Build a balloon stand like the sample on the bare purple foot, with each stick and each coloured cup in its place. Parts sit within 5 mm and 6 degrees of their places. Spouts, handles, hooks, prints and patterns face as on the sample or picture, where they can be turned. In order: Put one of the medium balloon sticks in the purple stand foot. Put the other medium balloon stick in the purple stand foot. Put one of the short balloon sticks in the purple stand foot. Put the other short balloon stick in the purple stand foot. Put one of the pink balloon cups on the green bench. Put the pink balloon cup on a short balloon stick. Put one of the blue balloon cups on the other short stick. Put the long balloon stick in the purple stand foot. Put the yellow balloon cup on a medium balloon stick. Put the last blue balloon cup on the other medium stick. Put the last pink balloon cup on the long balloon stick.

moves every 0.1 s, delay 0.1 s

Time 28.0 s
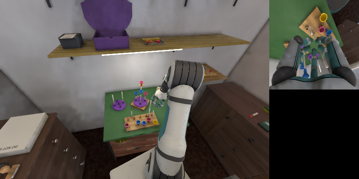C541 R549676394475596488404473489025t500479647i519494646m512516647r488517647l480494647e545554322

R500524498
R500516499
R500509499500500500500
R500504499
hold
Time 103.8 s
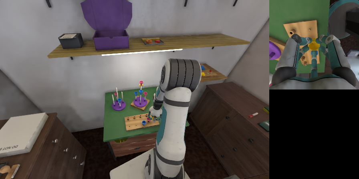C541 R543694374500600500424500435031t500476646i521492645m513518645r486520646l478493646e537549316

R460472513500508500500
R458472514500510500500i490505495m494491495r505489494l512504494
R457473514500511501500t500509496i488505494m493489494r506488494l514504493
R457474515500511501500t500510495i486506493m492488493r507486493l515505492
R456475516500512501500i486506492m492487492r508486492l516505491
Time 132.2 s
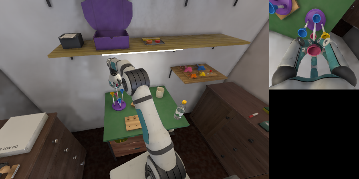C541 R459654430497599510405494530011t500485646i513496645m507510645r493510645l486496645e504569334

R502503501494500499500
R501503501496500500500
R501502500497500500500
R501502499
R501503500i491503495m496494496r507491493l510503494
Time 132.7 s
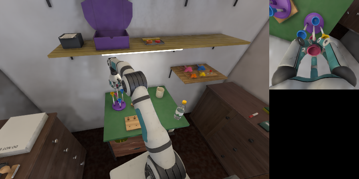C541 R459656431498600501405498530011t500485646i513496645m507510645r493510645l486496645e503575338

R501503499
R501503499
R501502499
R502502499
hold
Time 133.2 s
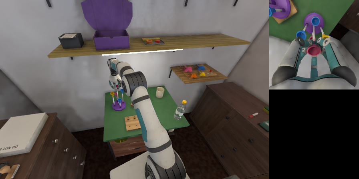C541 R459658431498600502405498530010t500485646i513496645m507510645r493510645l487496645e502575339

hold
R501501500
hold
hold
R501499499
hold
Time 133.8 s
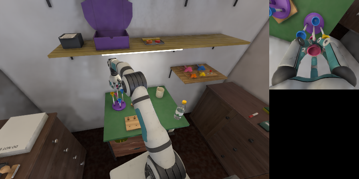C541 R459658431498600502405498530010t500485646i513496645m507510645r493510645l487496645e502576339

hold
hold
Rt500505498i494502497m498496498r504494497l506501497
Rt500501500i499500500m500499500r501499500l501500500
Rt500499500i501500500m500501500r500501500l499500500
Rm500501500
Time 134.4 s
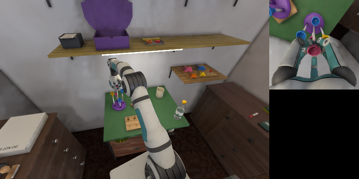C541 R459657431498600501405498530011t500485646i514496646m508510645r493511646l486496645e502575339

Rt500499499i501500499m500501499r500501499l499500499
Rt500499499m501501499r499501499
Rt500496500i504498500m503503500r497503500l496499500
Rt500492501i509497501m506508501r493509501l491497501
Rt500489500i512496501m508510501r492511501l488496501
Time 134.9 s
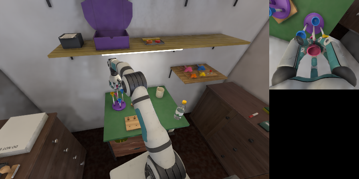C541 R459658431498600501405498530018t500481646i516495645m510513645r491513645l483495645e502575339

Rt500488500i513496501m508512501r491512501l487495501
Rt500488500i512496501m508511501r492511501l487495501
Rt500488501i512496501m508511501r492510501l487495501
Rt500488501i512496501m508511501r492510501l488496501
Rt500488500i512496500m508510500r492510500l488496500
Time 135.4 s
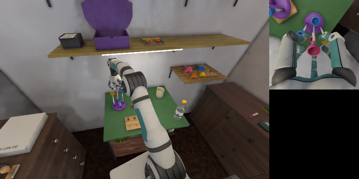C541 R459658431498600501405498530056t500463647i534489647m521529646r479529647l465489646e502575339

Rt500489500i512496500m507510500r493510500l488496500
Rt500489500i512496500m507510500r493510500l488496500
Rt500492500i509497500
hold
hold
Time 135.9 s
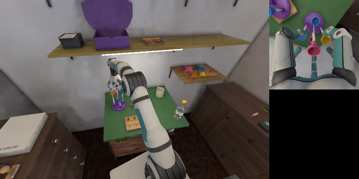C541 R459658431498600501405498530088t500447647i550484647m531542647r470542647l450484647e502575339

Rr499501500
R502498499
R502495499
R501491499502500501500
R501490498506500501500
R501489497510500501500
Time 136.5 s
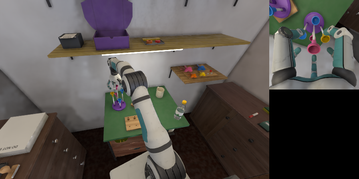C541 R459656431498600504405497530091t500446647i551484647m531543647r469543647l448483647e503574338

R501489498512500502500
R502489498513500502500
R502490498512500502500
R501491498510500502500
R501493498508500501500
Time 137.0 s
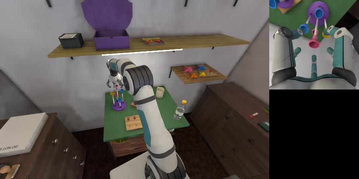C541 R459650431494597526405487528091t500446647i551484647m531543647r469543647l448483647e506562328

R502493497505500500500
R504494492502500500500
R508495485
R513495476
R517495468497500500500
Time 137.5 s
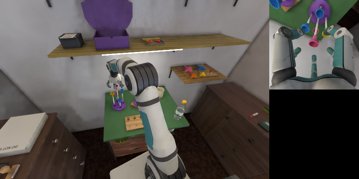C541 R461648426494595532405485527091t500446647i551484647m531543647r469543647l448483647e508556321

R520495461492500499500
R522496458489500498500
R522497457486500497500
R522497458485500497500
R519498462487500497500
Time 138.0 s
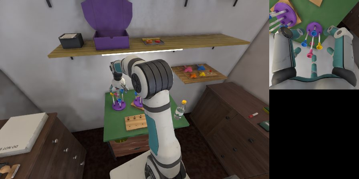C541 R472646404497599515405493529091t500446647i551484647m531543647r469543647l448483647e515548310

R516498468490500498500
R512499474493500499500
R510499480495500499500
R507499487
R504499493
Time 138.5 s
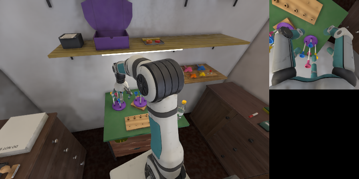C541 R479645389500600501405500530091t500446647i551484647m531543647r469543647l448483647e519545303

R502499496499500500500
hold
hold
hold
hold
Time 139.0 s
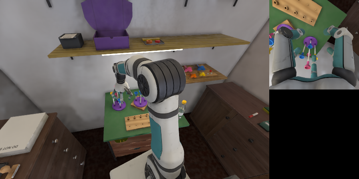C541 R479645388500600500405500530091t500446647i551484647m531543647r469543647l448483647e519544302

hold
hold
hold
hold
hold
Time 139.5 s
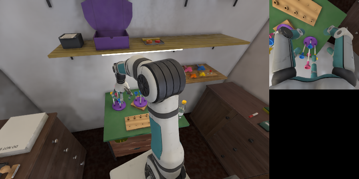C541 R479645388500600500405500530091t500446647i551484647m531543647r469543647l448483647e519544302

done
